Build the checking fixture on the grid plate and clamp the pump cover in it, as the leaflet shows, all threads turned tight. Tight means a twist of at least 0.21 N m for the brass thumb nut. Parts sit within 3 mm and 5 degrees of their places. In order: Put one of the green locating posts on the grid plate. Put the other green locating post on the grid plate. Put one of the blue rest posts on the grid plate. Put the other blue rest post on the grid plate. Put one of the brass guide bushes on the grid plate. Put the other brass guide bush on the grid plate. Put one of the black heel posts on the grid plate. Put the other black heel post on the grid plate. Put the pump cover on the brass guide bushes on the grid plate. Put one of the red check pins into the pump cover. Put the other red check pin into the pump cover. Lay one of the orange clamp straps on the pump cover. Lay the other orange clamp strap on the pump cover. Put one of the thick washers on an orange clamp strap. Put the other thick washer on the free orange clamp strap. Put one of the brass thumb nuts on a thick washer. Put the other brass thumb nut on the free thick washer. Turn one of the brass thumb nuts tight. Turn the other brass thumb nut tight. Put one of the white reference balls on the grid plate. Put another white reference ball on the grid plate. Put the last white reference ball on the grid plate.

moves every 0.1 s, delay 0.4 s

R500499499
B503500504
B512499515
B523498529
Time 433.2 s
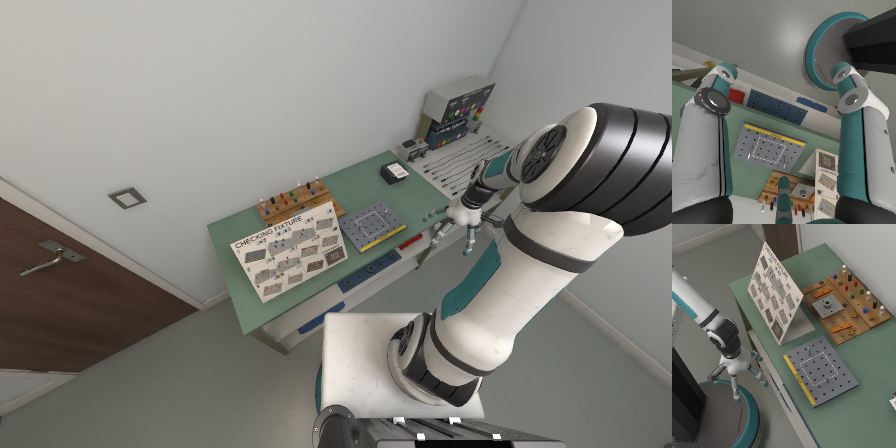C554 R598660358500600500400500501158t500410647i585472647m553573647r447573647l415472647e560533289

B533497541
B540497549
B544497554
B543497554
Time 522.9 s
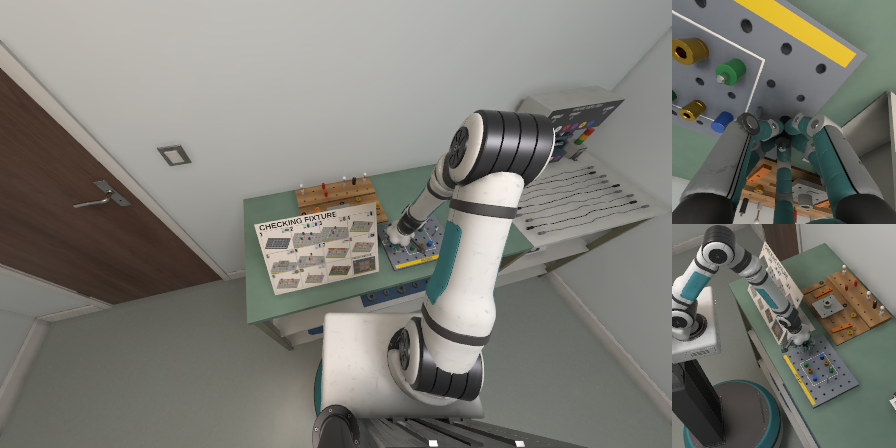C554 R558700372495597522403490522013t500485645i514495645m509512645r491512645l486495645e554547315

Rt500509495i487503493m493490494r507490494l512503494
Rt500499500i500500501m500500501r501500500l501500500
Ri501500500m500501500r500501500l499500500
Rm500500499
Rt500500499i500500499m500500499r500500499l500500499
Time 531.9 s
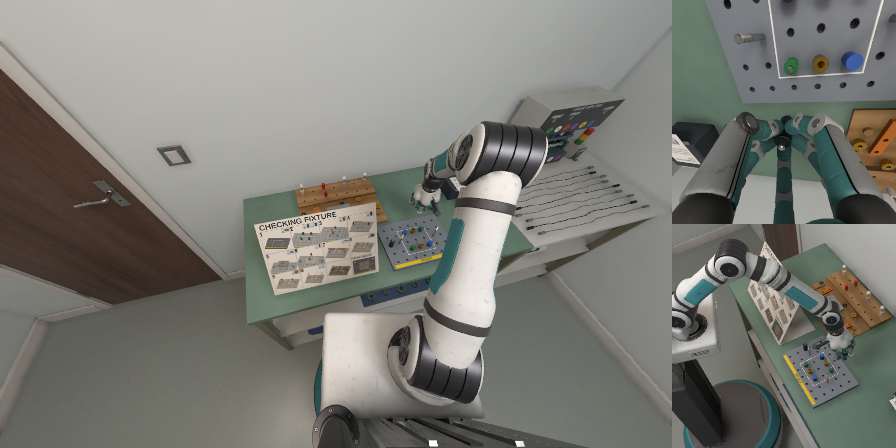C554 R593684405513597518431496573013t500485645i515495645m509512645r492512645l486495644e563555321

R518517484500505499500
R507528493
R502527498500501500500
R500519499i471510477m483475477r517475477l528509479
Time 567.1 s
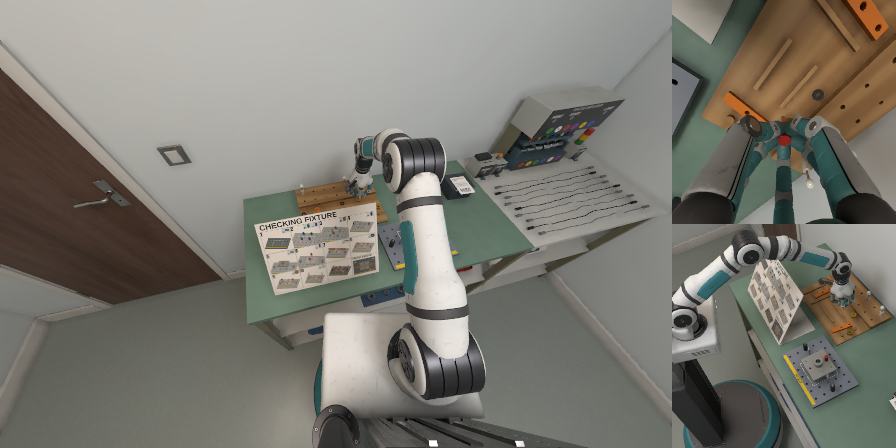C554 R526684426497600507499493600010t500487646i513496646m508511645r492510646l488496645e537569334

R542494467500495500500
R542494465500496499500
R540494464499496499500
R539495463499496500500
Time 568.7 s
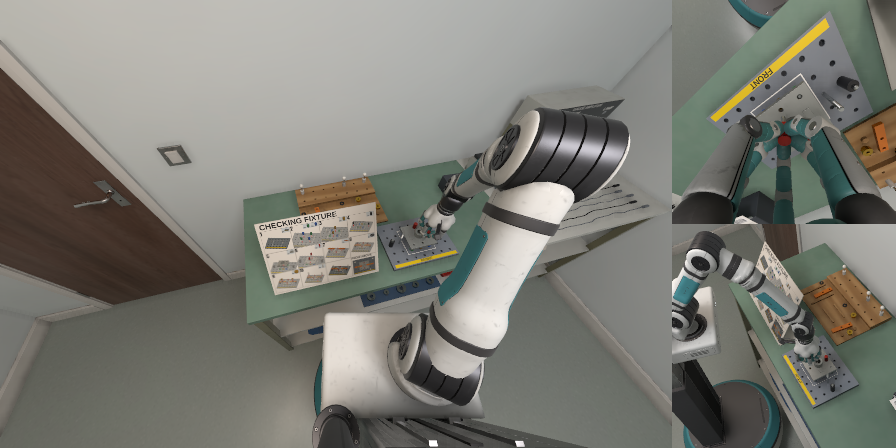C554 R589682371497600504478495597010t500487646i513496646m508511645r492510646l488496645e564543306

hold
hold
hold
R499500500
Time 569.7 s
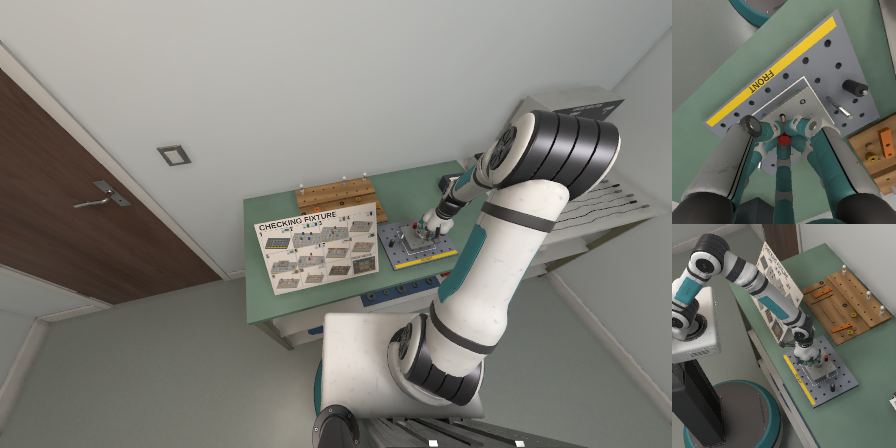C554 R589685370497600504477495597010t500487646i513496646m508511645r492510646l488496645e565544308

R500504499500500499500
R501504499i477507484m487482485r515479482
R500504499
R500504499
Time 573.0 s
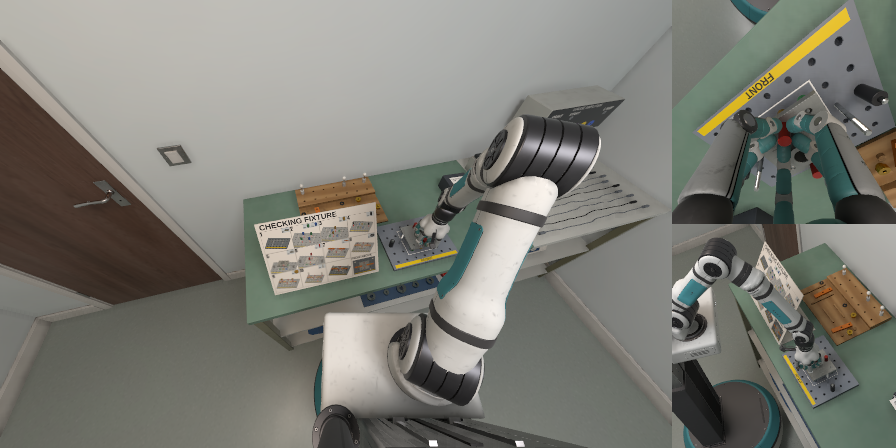C554 R589693370498600504477495597020t500482645i518494645m511514644r490514646l483494645e567548313

R490476510t500498501r499501501
R487488512l499500501
R490497510r499501500
R496500505t500499500m500501500
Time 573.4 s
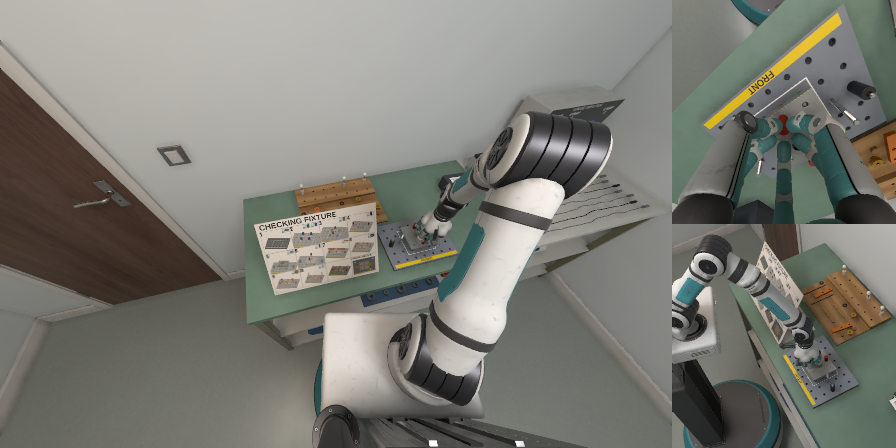C554 R589687371498600504477495597020t500483645i517494646m511516646r490514646l483494645e565545309

Rl499500500
hold
hold
R500499499
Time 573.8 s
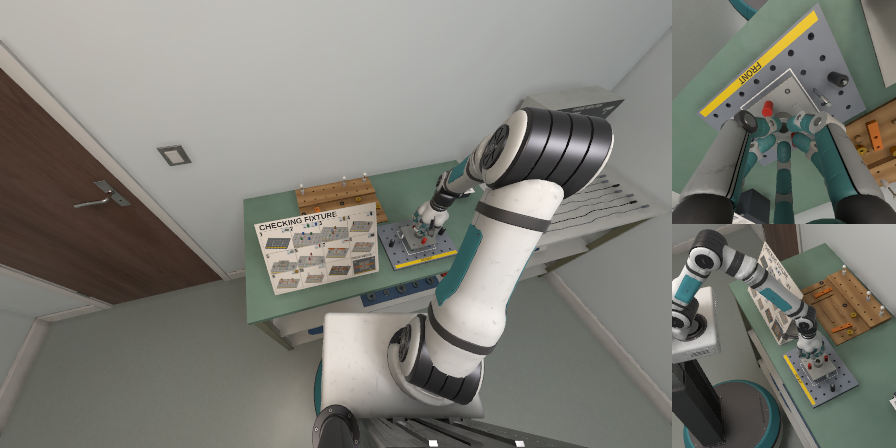C554 R585681375498600504477496597022t500481646i518494646m512515646r489515646l482494646e562543308

Rt500499501i501499501m500500501
Rt500490504i513495505m506508504r494508504l487495505
Rt500467507i547485507m519526507r481527507l456486507
Rt500446503i568478498m532545503r468545503l424475494
Rt500444497i575476481m535547497r466548497l424475480
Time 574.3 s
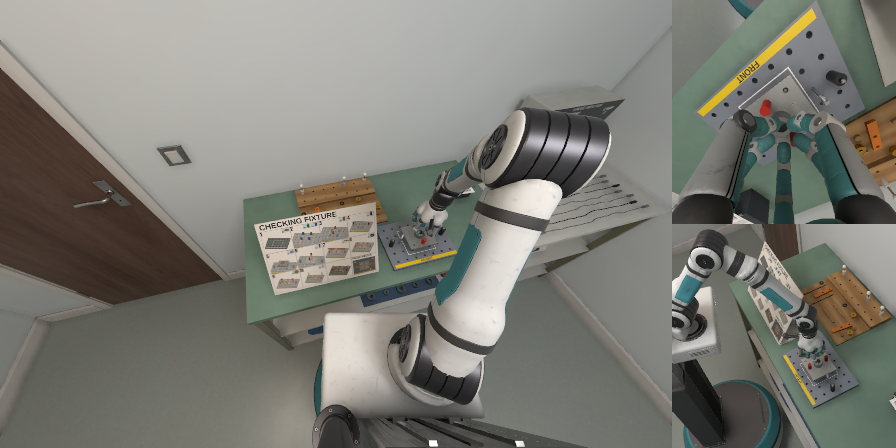C554 R584681376498600504477495597023t500480646i518494646m512516646r488516646l481494646e561543308

Rt500461493i550484479m525534493r475534493l447483477
Ri525492486
Ri512496491l489496491
Ri509497493
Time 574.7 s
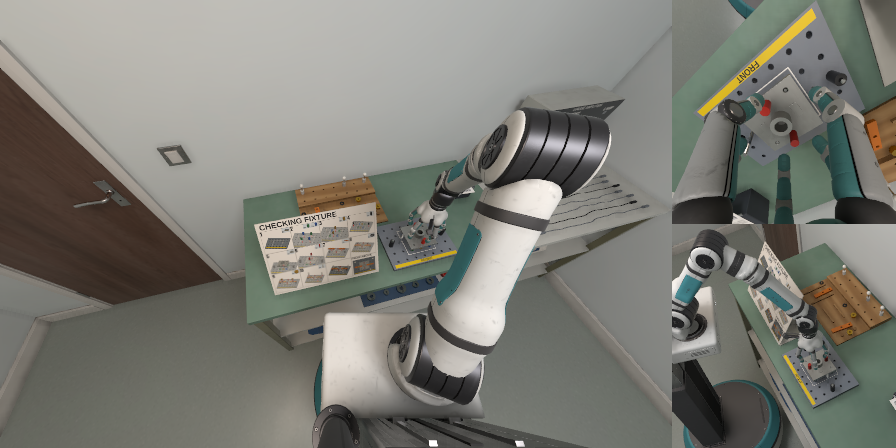C554 R584681376498600504477495597103t500438653i570477653m534548653r466547653l427476652e561543308

Rl498499498
R500499500500499500500t500505500m499499500r501499500
R495495504500496500500t500511500m497496500r503496500
R490492509500492500500t500512500m495493500r505493500
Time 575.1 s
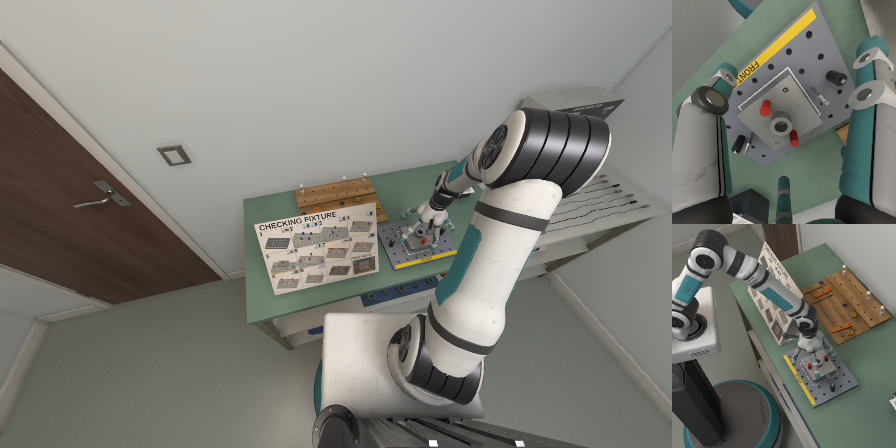C554 R584681376498600504477495597158t500410647i608465633m553572647r447572647l389464631e561543308

R484495515500487499500t500510500m494492500r506492500
R479502519500484499500t500507500m494491500r506491500
R478507519500482499500t500505500m494491500r506491500
R479508519500482499500t500504500m493491500r506491500
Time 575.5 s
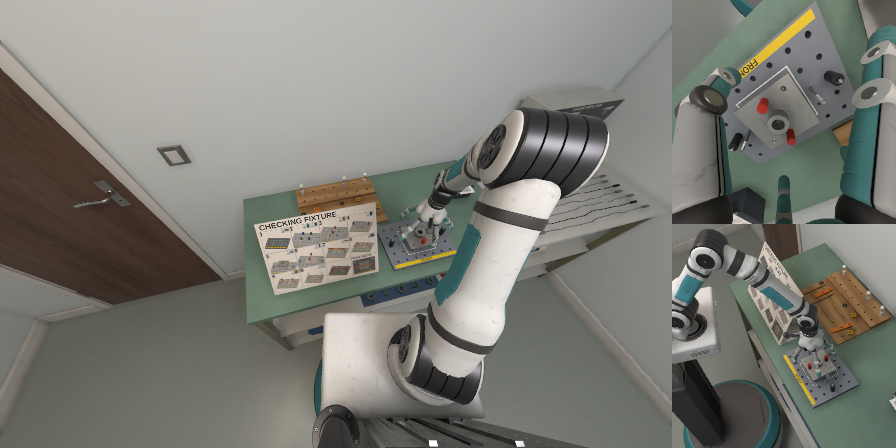C554 R582680377498600504473496596154t500418647i613463629m551570647r449570647l388463630e561543308

R481508518500482500500t500504500m493491500r507491500
R482508517500482500500t500506500m493491500r507491500
R482508516500482499500t500507500m493491500r507491500
R482508516500482499500t500508500m493491500r507491500
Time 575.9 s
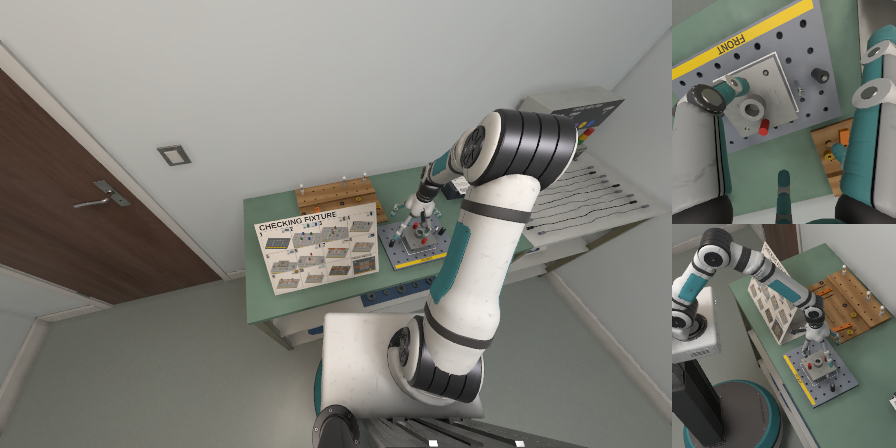C554 R574681385499600503450497586130t500427647i613463629m543559647r457559647l388463630e558546313

R483507516500483500500t500508500m493490500r507491500
R483508515500483500500t500508500m493490500r507490500
R483508515500482500500t500508500m493490500r507490500
R483507516500482500500t500508500m493490500r507490500
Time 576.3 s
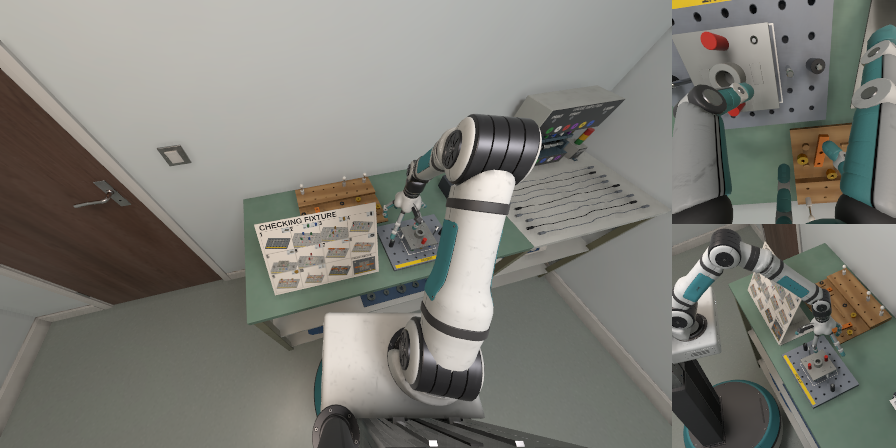C554 R566685392499600502431498572110t500434647i613463629m536549647r464549647l388463630e554551319

R483507516501482500500t500509500m493490500r507490500
R482508516501482500500t500510500m493491500r507490500
R482508516500482500500t500511500m493491500r507490500
R482509517500482500500t500511500m493491500r507490500
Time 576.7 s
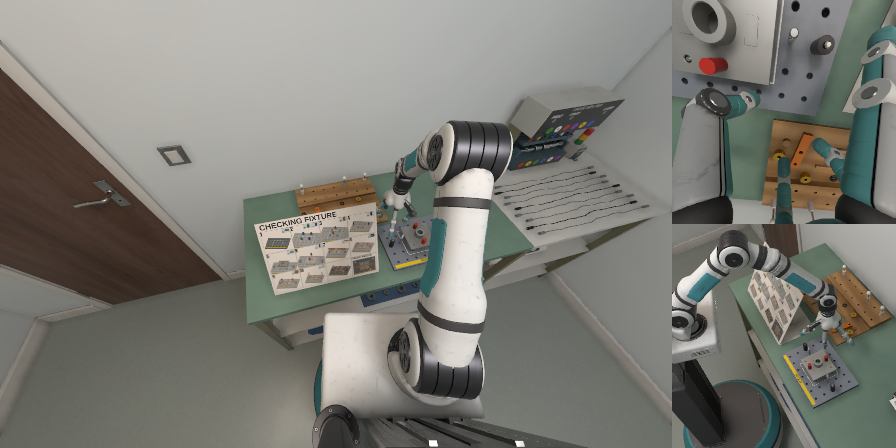C554 R559688400499600501414499551085t500443647i613463629m527538647r472538647l388463630e551556325

R481510518500483500500t500511500m497495500r504495500
R480510518500483500500t500511500m497496500r503496500
R481512518500483500500t500511500
R482514516500484500500t500504498m497495498r503496498
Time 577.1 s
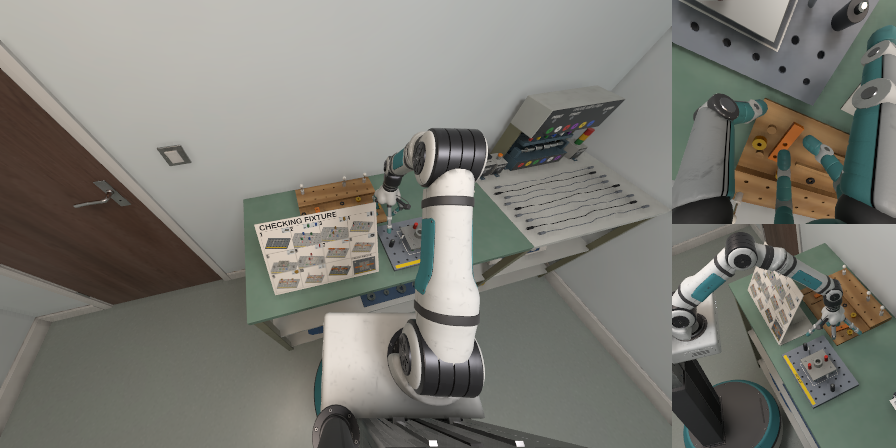C554 R550693408499600501402499522055t500457647i613463629m518526647r481525647l388463630e548562330

R488513511500488500500t500516492i497501503m491487492r509487492l502501502
R494510505501493500500t500503500i500500499m501500500r500500499l500500499
R499505501501497500500t500503499i499500500m499498499r501498499l500501500
Rt500509496i498501502m495494496r505494496l502501502
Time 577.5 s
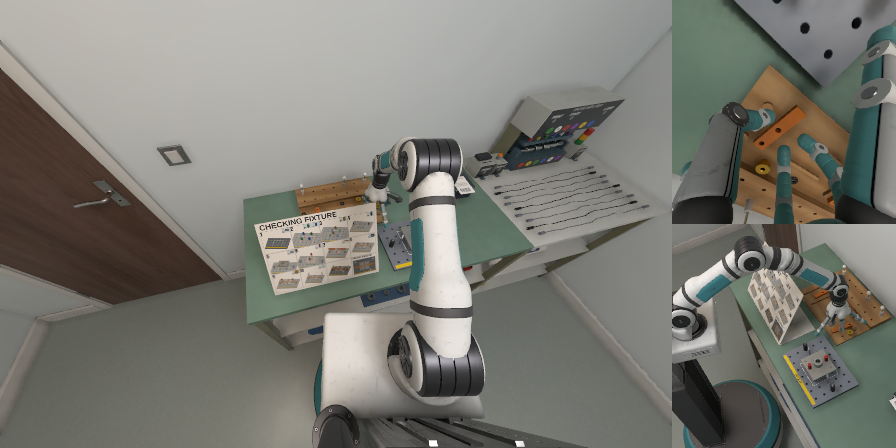C554 R542697416499600500400499499039t500469647i613463629m515521647r485521647l388463630e543571336

Rt500497502i503499497m503504502r497504502l498500499
Rt500498501i503499497m501502501r499502501l500499500
Rt500493504i504499496m506508504r494508504l499499499
Rt500497502
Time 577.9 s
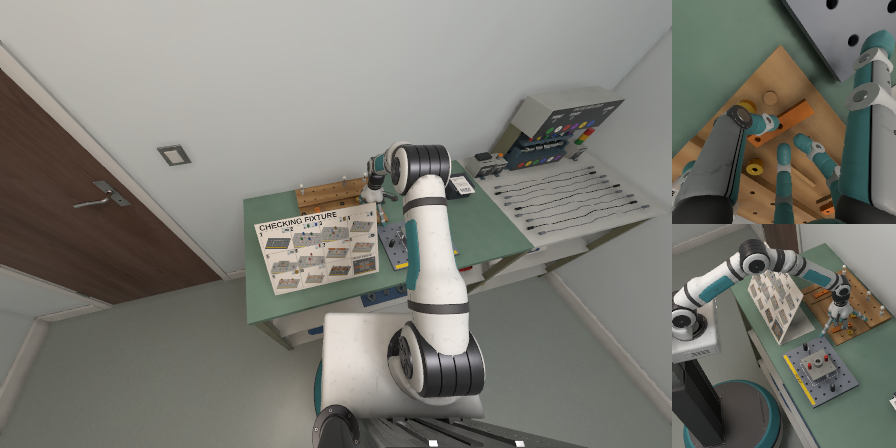C554 R539702419500600500401500486025t500477644i609464632m512516644r488516644l388464630e541576339

Rl499500499
Ri502499498
hold
R502499499
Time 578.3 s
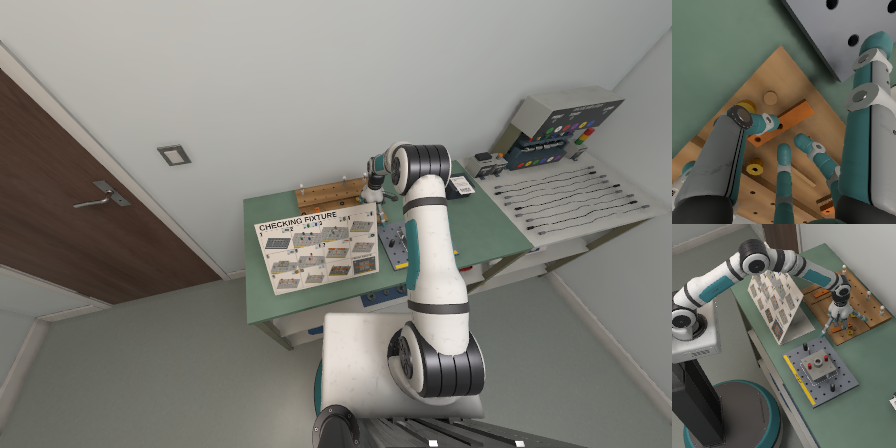C554 R539702419500600500401500486029t500476645i610465632m513518645r487518645l388463630e541576339

Ri504499496
hold
R501503499
R501510499i503499497
R501514500
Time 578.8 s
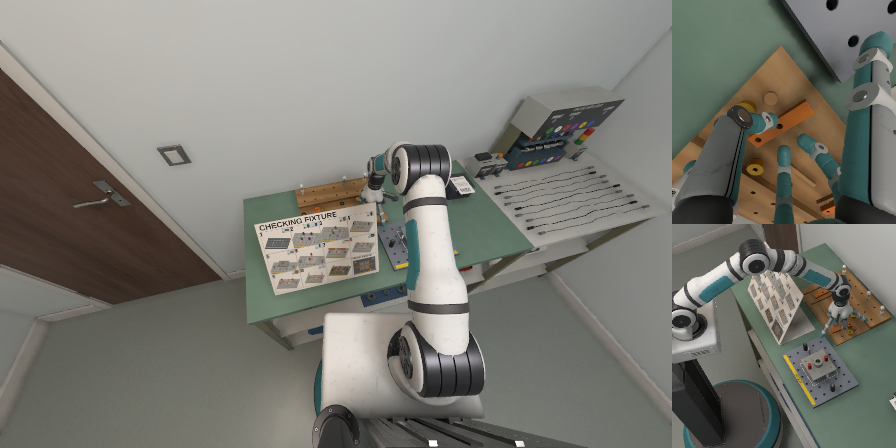C554 R539702419500600500401500486034t500475646i609464632m515520646r485520646l389464631e542576339

R501513500
R501508499
hold
hold
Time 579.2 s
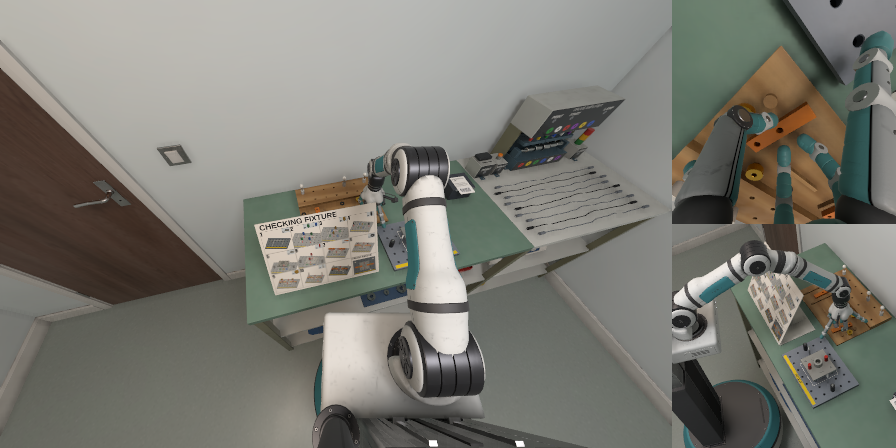C554 R539704419500600500401500486034t500475646i610465632m515520646r485520646l389464631e542577340

Rt500502501m498498501r501498501
Rt500506501m496495501r503495501
R501502498t500509500m494492500r505493500
Rt500506500m496495500r503495500
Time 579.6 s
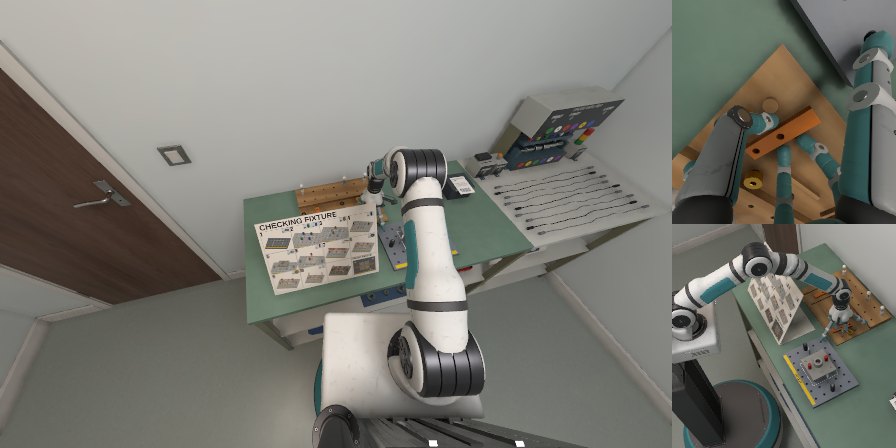C554 R539708420500600500401500486034t500475646i610464632m515520646r485520646l389464631e542580341

Rt500501500r504495500
Rt500510494i502499498m495493495r505493495l500500499
Rt500520488i499500501m490486490r510486490l502501502
Rt500527482i496501504m486481485r513481485l505502504
R500497497500501500500i494502505m489481487l506502505
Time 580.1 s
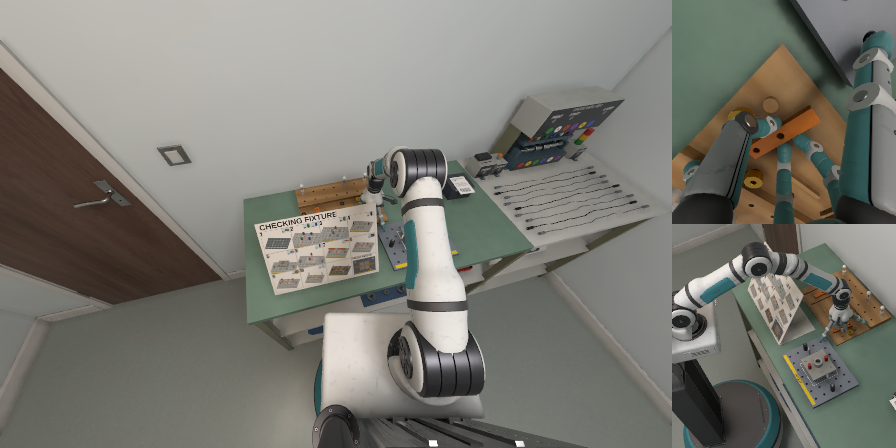C554 R539707420500600500401500486024t500481647i610464632m512516647r488516647l389464631e542580341

R500487497500502500500i493502505m491481487r510481487l506502505
R508474495500507500500i494502505r508481488l506502505
R521465489500515500500i494502504m493480488
R532465484500521500500i494502504
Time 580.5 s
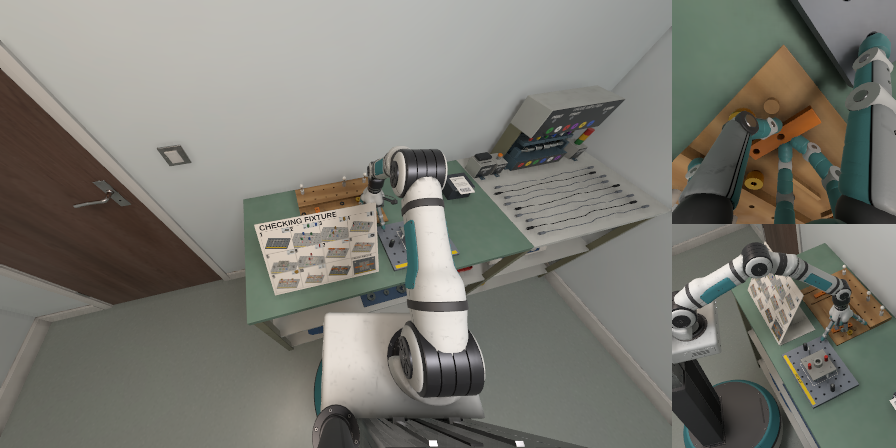C554 R539708420500600500401500486018t500483646i608465633m508515646r492515646l392465634e542580341

R540471480500524500500
R544478477500526500500i496501502m493480488r507480488
R545482477500528500500
R546484476499529500500i497501502m494480488
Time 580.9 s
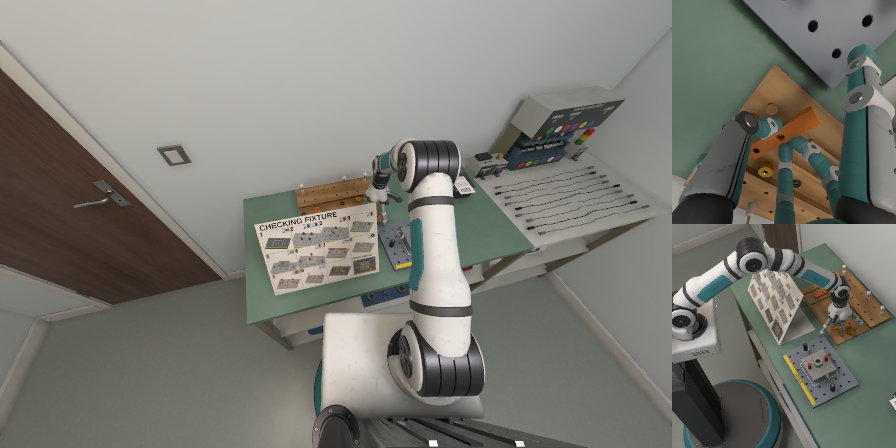C554 R545697416500600500400500502018t500483646i600468640m508515645r492515645l399467640e544572337

R546485476499530500500i496501502m494479488r506480488
R546485476500530500500
R546486476500529500500i499501500m495479488
R547487475500528500500i499501500r505479488
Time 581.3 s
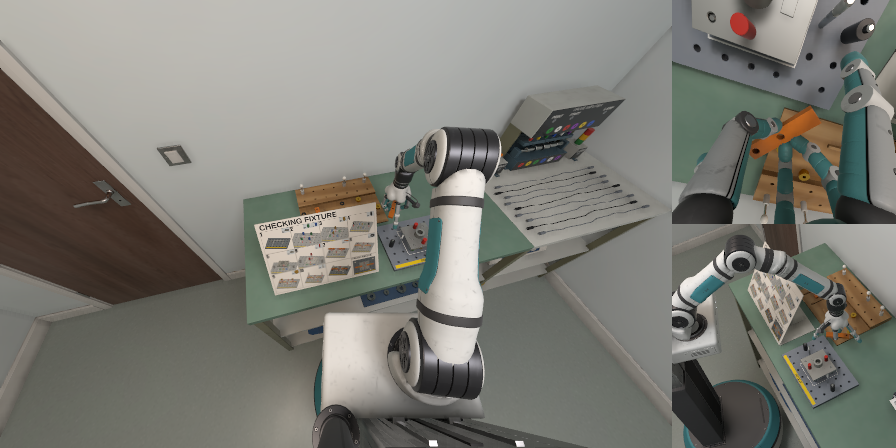C554 R563688407500600501409500542018t500483646i595469642m508514645r492514645l400468640e552561329

R547489476499527500500i498501501
R544494477499525500500
R540501479500521499500
R530508484500516499500
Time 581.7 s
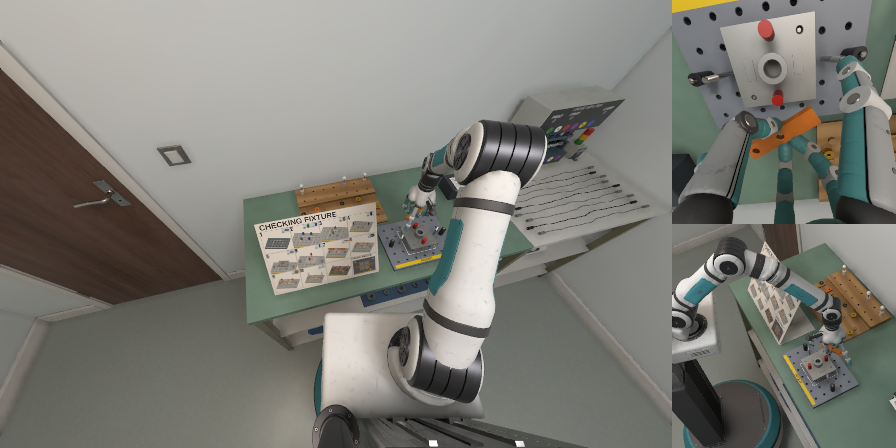C554 R584682396500600500437499577018t500483646i592470644m508514645r492514645l400468640e561555322

R516512490500510500500i499500500m496479488r504479488
R506510496500505500500
R501504498500502499500
Rm497479488r504479488
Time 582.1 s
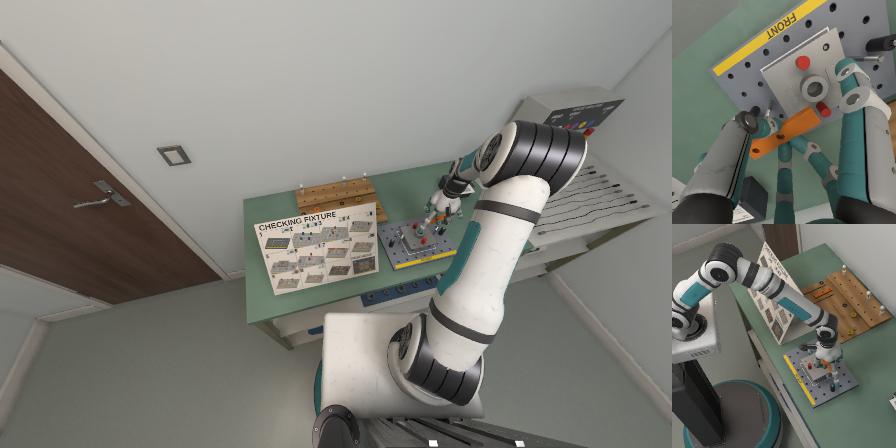C554 R600681388500600500465500594018t500482646i590471645m508514645r492514645l400468640e569552316

hold
R500498500500500500500
hold
Rm498479489r503479489
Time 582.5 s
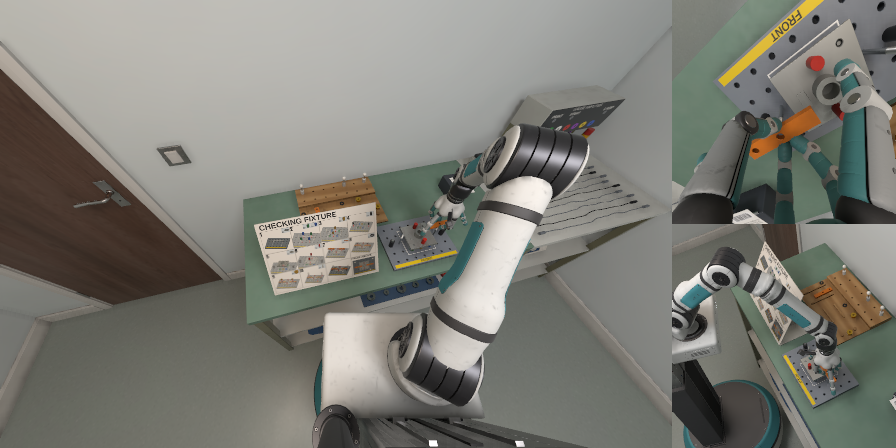C554 R605685385500600500475500597018t500482646i589471645m508514645r491514645l400468640e572554317

hold
hold
R498499498m499479489r502479489
hold
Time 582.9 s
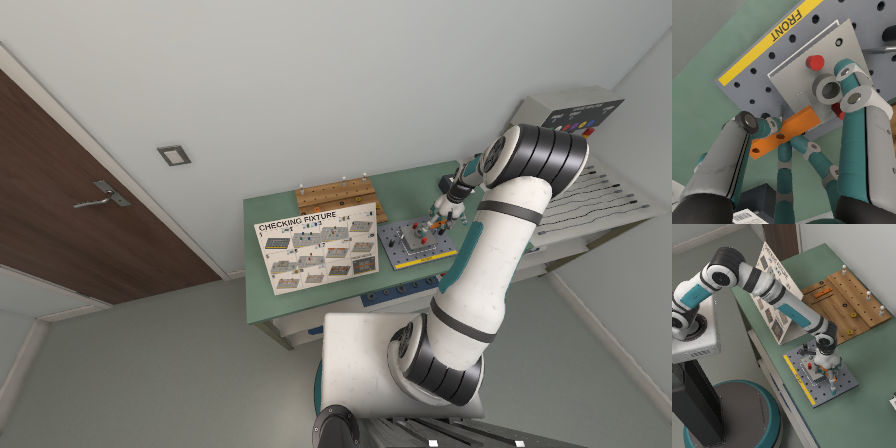C554 R605685386500600500475500597018t500482646i589471645m508514645r491514645l400468640e572554317

hold
hold
R501500500499500500500t500526482m499479489r501479489
R502502500498501499500
